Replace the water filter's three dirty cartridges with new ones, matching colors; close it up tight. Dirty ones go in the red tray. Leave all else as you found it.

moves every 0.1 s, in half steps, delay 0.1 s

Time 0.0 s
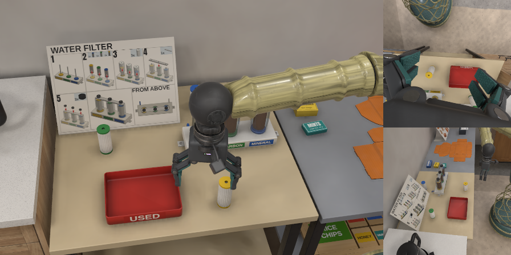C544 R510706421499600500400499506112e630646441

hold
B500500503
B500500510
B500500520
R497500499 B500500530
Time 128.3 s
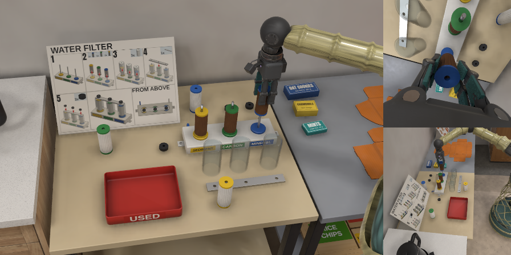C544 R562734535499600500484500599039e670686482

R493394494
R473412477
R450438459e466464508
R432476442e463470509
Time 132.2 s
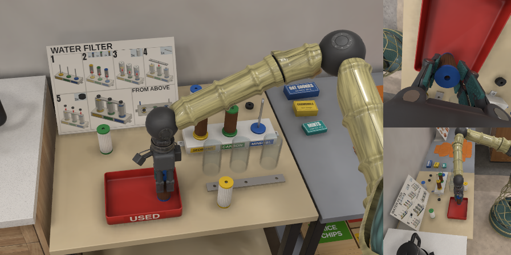C544 R483764468499600500484500599039e596665489

hold
R500502500500500500527
hold
hold
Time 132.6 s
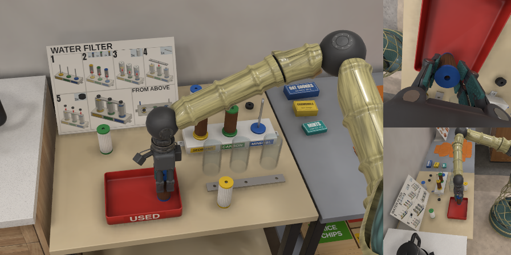C544 R483764468499600499484500599051e596666489

hold
hold
hold
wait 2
R499472498
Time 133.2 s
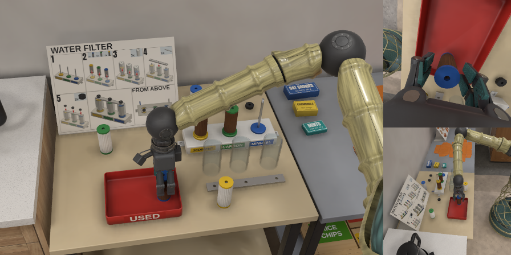C544 R483764468499600500484500599066e596666489

R499446498
R500434500502510499500
R502434506501524497500
R504426524499550498500
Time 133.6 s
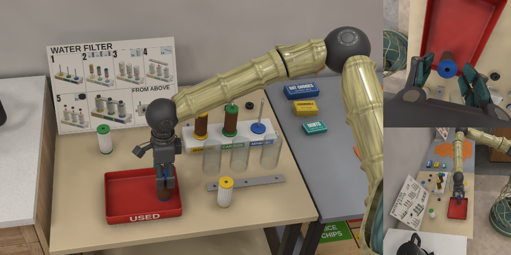C544 R484753468500600500490500599066e598659487

R511422545500574500500e531470491
R518438573500580500500
R522464593500576500500
R524482601499572498500
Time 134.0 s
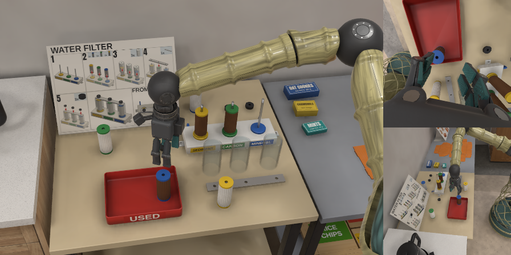C544 R487739481499600500542500591066e606655486

R524486603502570499500
R524486603502568499500
R524484603502568499500
R524484603502568499500
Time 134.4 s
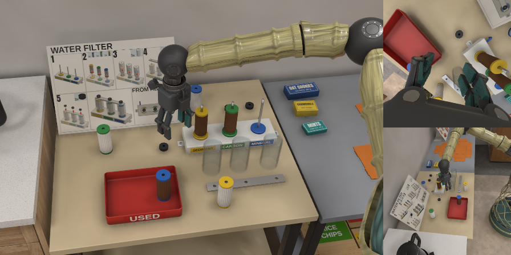C544 R492735503500600499582501557066e610654486

R524486603502568499500
R524486603502570499500
R524486601502568499500
R524488601502568499500
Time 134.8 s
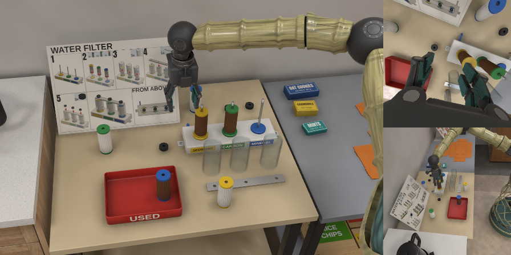C544 R497733524500600499599500513066e610654486

R524488603502570499500
R524492603502572499500
R524498601504576498500
R523520595504586498500
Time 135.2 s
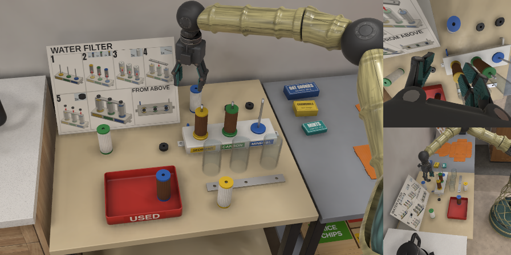C544 R503730546500600499592500461066e606655486

R518546584502592499500
R514570564502590499500
R508582540502582499500
R503572516504560498500
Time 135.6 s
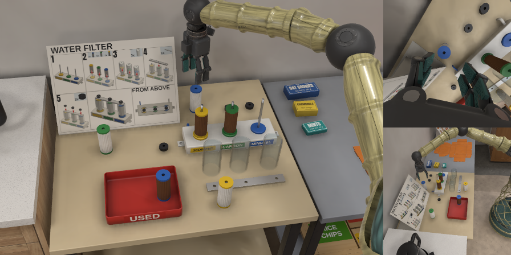C544 R508742566500600499540499408066e597663489

R501550502504538498500
R499524498503518501500
hold
R501502497500500500500
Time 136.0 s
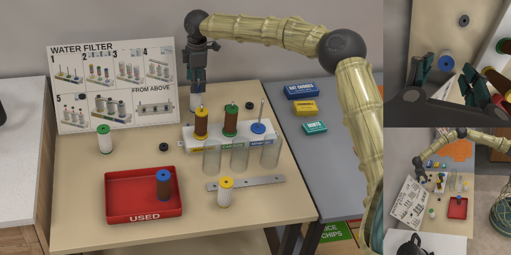C544 R508751567500600500516500401066e596665489

hold
hold
R499498498
hold
hold
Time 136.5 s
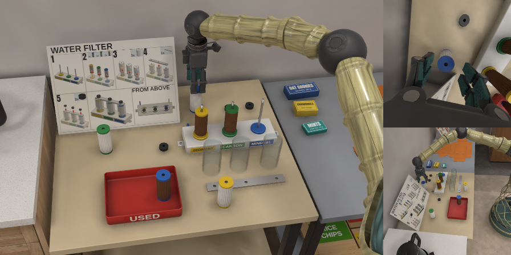C544 R508751567500600500516500401066e596665489

R498516501
R499534503
R499548503
R499548503
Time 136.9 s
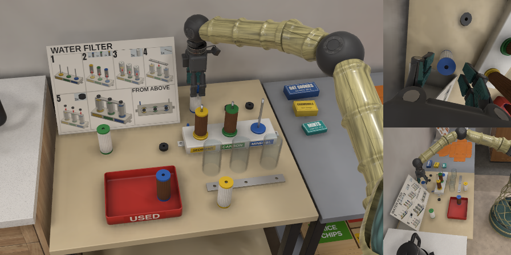C544 R508756568500600500516500401066e595667490

R500540500
R499528498
R501514497
R501504497
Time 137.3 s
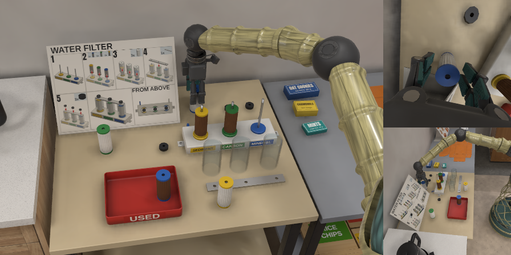C544 R508765568500600500516500401066e594671491

hold
R499498498500500500462
hold
hold
